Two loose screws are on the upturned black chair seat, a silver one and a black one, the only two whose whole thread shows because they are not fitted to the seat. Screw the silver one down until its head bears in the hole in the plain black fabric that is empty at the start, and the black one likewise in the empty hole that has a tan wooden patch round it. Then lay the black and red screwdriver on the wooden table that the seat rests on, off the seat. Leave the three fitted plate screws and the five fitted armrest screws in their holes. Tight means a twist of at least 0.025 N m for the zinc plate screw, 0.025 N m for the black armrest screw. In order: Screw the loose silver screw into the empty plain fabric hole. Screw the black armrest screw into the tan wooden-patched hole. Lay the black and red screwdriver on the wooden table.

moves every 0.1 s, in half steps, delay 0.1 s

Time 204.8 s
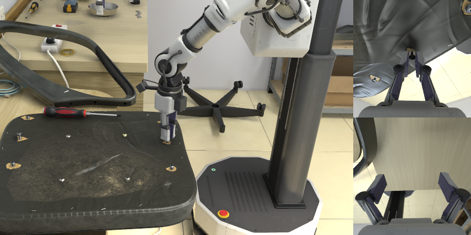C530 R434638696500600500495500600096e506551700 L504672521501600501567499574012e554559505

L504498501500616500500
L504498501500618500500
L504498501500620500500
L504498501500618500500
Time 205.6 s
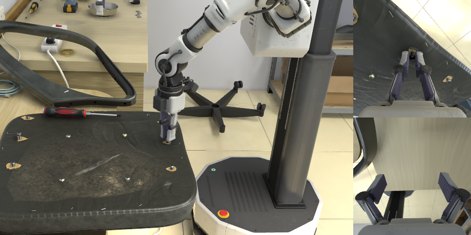C530 R434638696500600500495500600096e506551700 L504672521500600499560500420012e554559505

L504498501499618499500
L504498501500610500500
L504498501500572500500
hold
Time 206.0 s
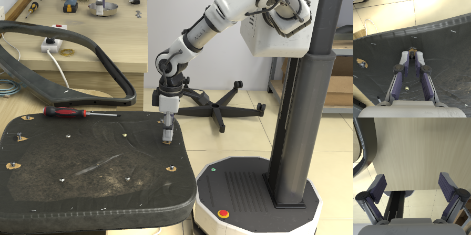C530 R433638696500600500495500600096e506551700 L504672521500600500483500402012e555559505

hold
hold
L503498503500500500500
hold
hold
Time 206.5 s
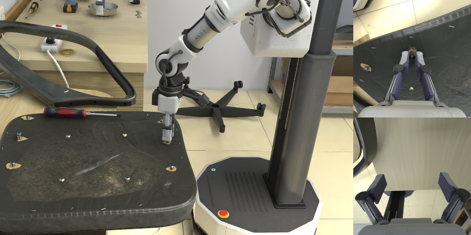C530 R434638696500600500495500600096e506551700 L504672521500600500478500403012e555559505

hold
L503498503500500500500
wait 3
L504498501500450500510
L504498501500400500508
L504498501500382500500
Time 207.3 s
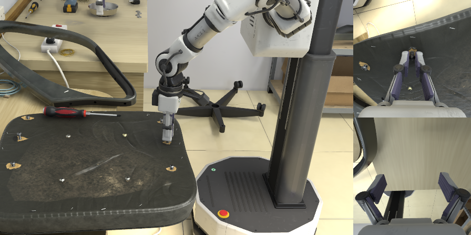C530 R434638696500600500495500600096e506551700 L504672521500600500491499400012e554559505

L504498501500382500500
L503498503500382500500
L501498501500382500500
L501496501500382500500
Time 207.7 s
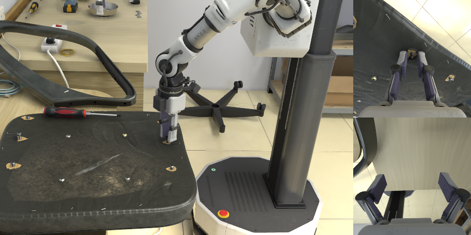C530 R434638696500600500495500600096e506551700 L504672522500600500572500431020e554559505

L503496503500382500500
L504498501500382500500
L503498500500384500500
L501498501500382500500
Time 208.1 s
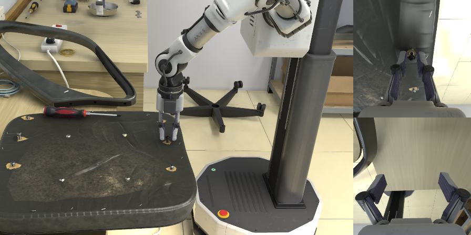C530 R434638696500600500495500600096e506551700 L504672522501600500599499512020e554559505

L503498503500382500500
L503498503500382500500
L503496503500382500500
L501496501500382500500
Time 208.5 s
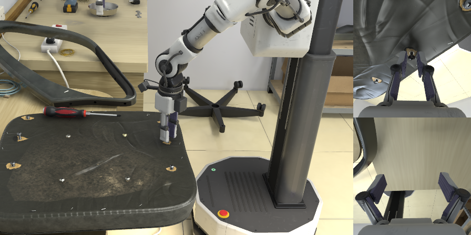C530 R434638696500600500495500600096e506551700 L504672522500600501554499584020e555560505

L503498500500382500500
L504498501500384500500
L503498503500382500500
L503498503500382500500
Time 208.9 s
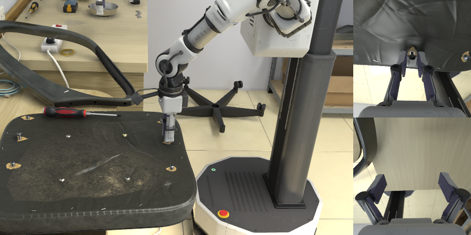C530 R434638696500600500495500600096e506551700 L504672521500600501469499595020e555560504

L501498501500382500500
L503498500500382500500
L504498501500384500500
L503498503500382500500
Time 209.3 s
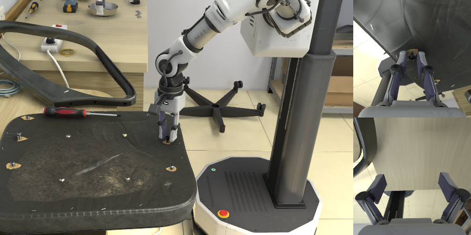C530 R434638696500600500495500600096e506551700 L504672521500600500407500537020e555560505

L503496503500382500500
L501496501499380501500
L501498501499388501500
L504498501500432500500
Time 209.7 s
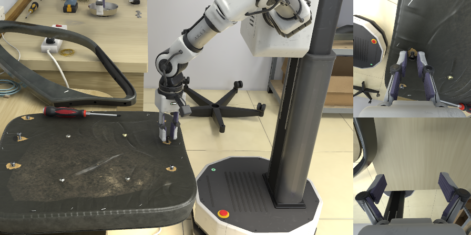C530 R434638696500600500495500600096e506551700 L504672521500600500413500451020e554559505

L504498501500476500500
hold
hold
L501498501500550500488
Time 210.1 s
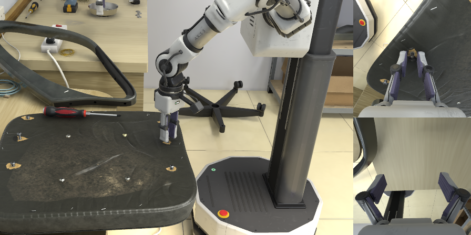C530 R434638696500600500495500600096e506551700 L504672521500600500432500427020e554559505

L501498501500598500500
L503498503500616500500
L503498503500618500500
L503498503500618500500
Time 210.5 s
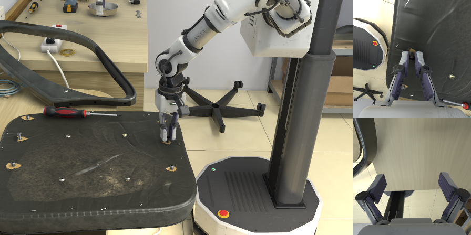C530 R434638696500600500495500600096e506551700 L504673521500600500403500476012e554559505

L504498504500616500496
L504498504500618500500
L504498504500620500500
L506498503500620500500
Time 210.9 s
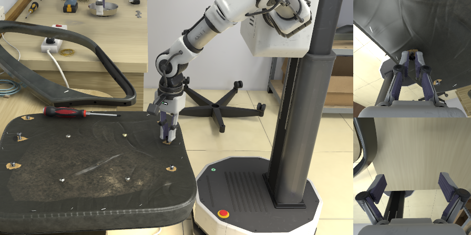C530 R433638696500600500495500600096e506551700 L504673521499600500420500560012e555560504

L506498503500618500500
L506498503499616499500
L506498503499620499500
L506498503499620499500
